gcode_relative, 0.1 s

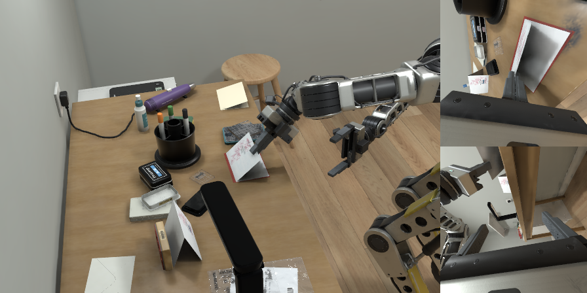R 297 221 0, 18 98 0, 0 0 -100, 110. L 463 381 62, 39 65 -66, -45 -49 -75, 0. Camera -263 1495 998, 50 -66 -57, -82 -57 -6

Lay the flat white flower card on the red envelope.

T2 G91 G1 X0.0 Y0.0 Z0.0 A0.3 B0.0 C0.0 S30.0
